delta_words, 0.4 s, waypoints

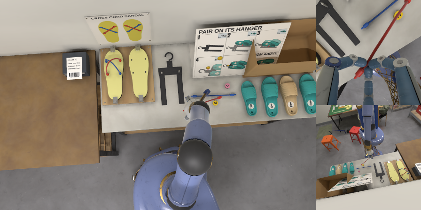R 152 1275 209, 0 98 19, 43 17 -89, 4, tips 0 -13 133, 7 5 132, -8 5 132. Base. Camera 2160, -1 98 18, 100 1 0

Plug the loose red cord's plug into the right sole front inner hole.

R left 38 up 9 away 32 tipaway 6 ccw 26 tipright 6 close 4t500506496i494495495m507496495 B500500500
